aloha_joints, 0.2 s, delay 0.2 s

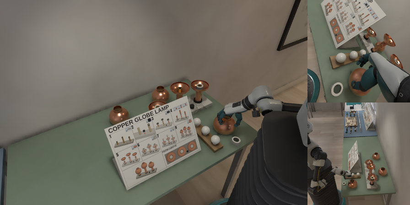R joints -42 18 137 2 -58 17, 233 -271 117, 0 -1 -100, 100 -2 0, 55, tips 15 12 124, 24 82 125, 7 83 125, -10 40 66, -22 39 59. Torso joints 454. Base. Camera 314 512 857, 30 -71 -64, -94 -35 -5
[-0.737, 0.306, 2.392, 0.041, -1.011, 0.291, 0.58, 0.015, 0.012, 0.124, 0.024, 0.082, 0.125, 0.007, 0.083, 0.125, -0.010, 0.040, 0.066, -0.022, 0.039, 0.059, 0.454, 0.000, 0.000, 0.000]

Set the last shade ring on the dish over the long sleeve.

[-0.880, 0.663, 2.335, 0.570, -0.732, -0.258, 0.58, 0.015, 0.012, 0.124, 0.024, 0.082, 0.125, 0.007, 0.083, 0.125, -0.010, 0.041, 0.066, -0.021, 0.039, 0.059, 0.454, 0.000, 0.000, 0.000]
